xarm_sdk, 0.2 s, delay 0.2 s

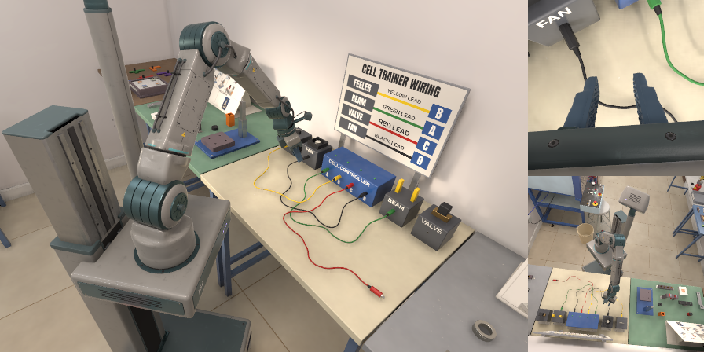R 352 507 947, 37 19 -91, 45 -89 0, 34. Base. Camera 383 -471 1555, -13 80 -59, 98 18 4
arm.set_servo_cartesian([351.6, 507.2, 946.8, -179.8, -24.5, 26.6])
arm.set_gripper_position(260)
base.move(0.0, 0.0, 0.0)

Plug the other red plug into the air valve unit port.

arm.set_servo_cartesian([397.4, 415.0, 951.2, -180.1, -24.3, 13.5])
